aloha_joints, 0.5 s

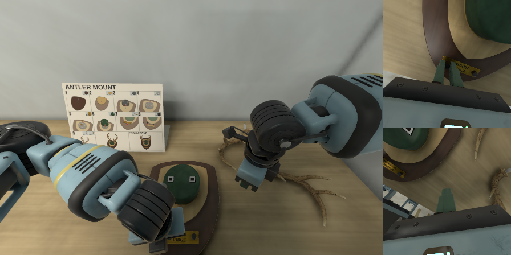R joints 136 39 -112 130 -78 74 32, 352 -148 1000, -2 -1 -100, 81 -59 -1, 0. L joints 104 24 -100 139 75 -87 125, 254 73 905, 0 0 -100, 16 -99 0, 13. Torso joints 448. Base. Head 0 42. Camera 173 0 1369, 74 0 -67, 0 -100 0
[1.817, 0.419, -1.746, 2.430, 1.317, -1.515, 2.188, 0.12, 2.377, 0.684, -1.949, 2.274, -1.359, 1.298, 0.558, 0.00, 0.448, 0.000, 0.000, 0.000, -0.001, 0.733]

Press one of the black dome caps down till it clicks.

[1.798, 0.420, -1.767, 2.423, 1.284, -1.508, 2.185, 0.00, 2.376, 0.684, -1.950, 2.274, -1.359, 1.297, 0.558, 0.00, 0.448, 0.000, 0.000, 0.000, 0.000, 0.733]
